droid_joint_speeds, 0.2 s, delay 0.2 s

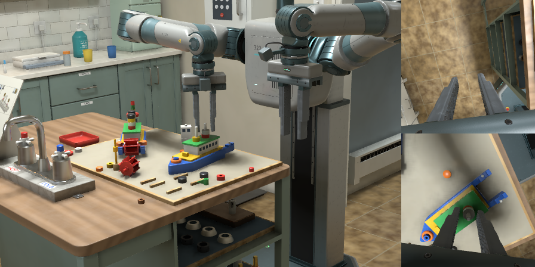R joints 104 11 -95 107 102 -84 42, 494 53 114, 0 0 -100, -80 60 0, 35. L joints 128 56 -124 80 -70 92 17, 624 500 210, 0 0 -100, -4 -100 0, 40. Torso joints 627. Base. Camera 1737 1391 611, -65 -71 -27, -73 68 -3

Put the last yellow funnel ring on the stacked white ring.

[0.07, 0.17, 0.07, -0.35, 0.10, -0.23, -0.47, 0.73, -0.01, -0.02, 0.00, -0.02, 0.00, 0.00, 0.00, 0.69, -0.001, 0.000, 0.000, 0.00]
